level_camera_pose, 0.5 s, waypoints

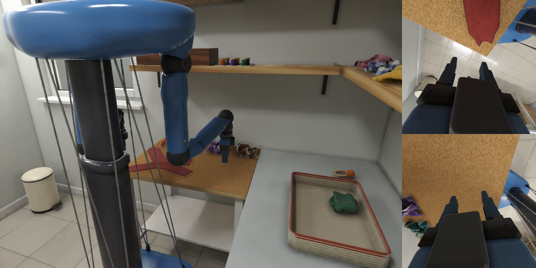R 118 552 1143, 2 100 9, -18 9 -98, 57. L -480 576 1302, -1 100 0, -7 0 -100, 55. Base. Camera 1460, -1 35 94, 100 2 0
R529638536502600509482509402057 L380644575499600500493500400055 B500500500

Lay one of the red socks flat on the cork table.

R509641541501600507481507402053 L387645573500600500482500402050 B500499500
